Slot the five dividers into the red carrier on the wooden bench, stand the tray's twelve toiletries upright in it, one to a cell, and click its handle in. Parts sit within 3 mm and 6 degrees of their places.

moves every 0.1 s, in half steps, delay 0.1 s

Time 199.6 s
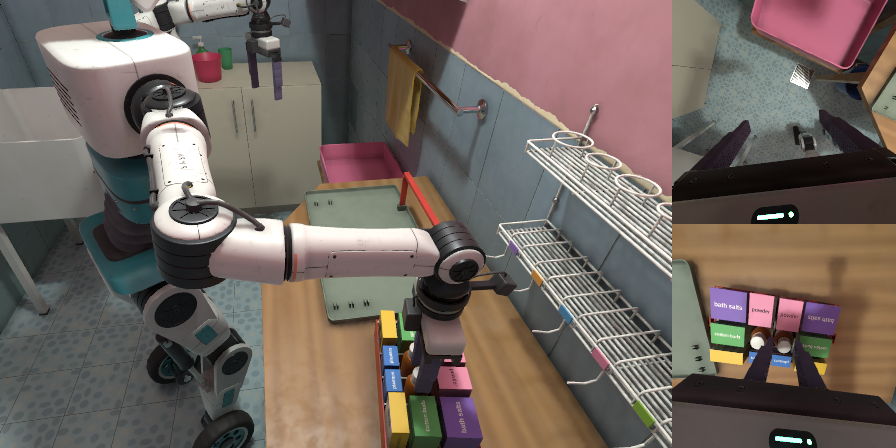C538 R539648343500600500498500400036e465572335 L446619579500600500565500424128e371563575

R507448544500516500500
R514460577500526500500
R516476598500532500500
R517490604501536502500
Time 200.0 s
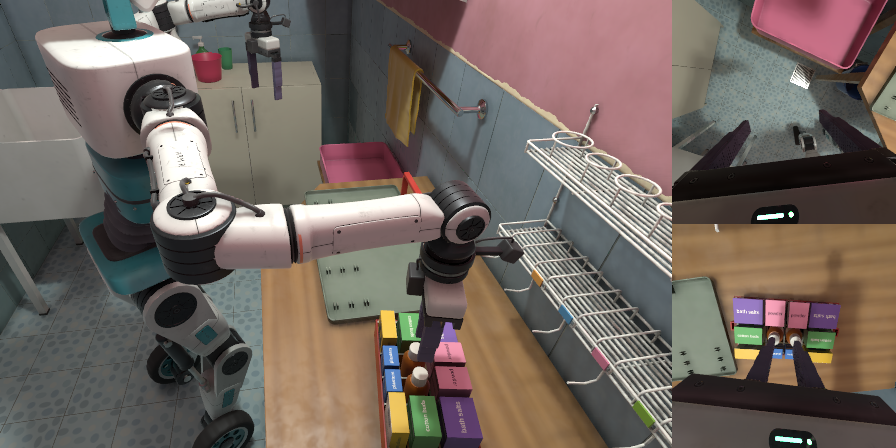C538 R541637354500600500485500401033e469571337 L446619579500600500565500424128e371563575

R517498604501536502500
R515500605500536500500
R516500607500536500500
R518498606500536500500
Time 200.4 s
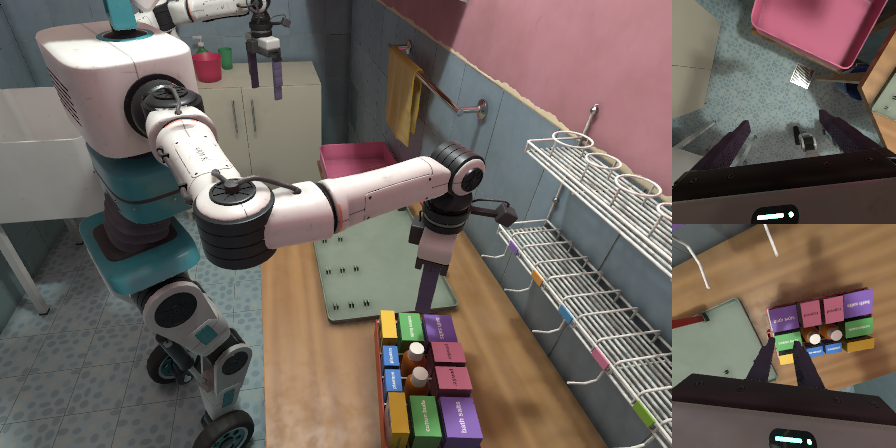C538 R545637377500600499459499409033e481570343 L446619579500600500565500424128e371563575

R518500606502538499500
R515500605502538499500
R515500605502536499500
R517498604500536500500
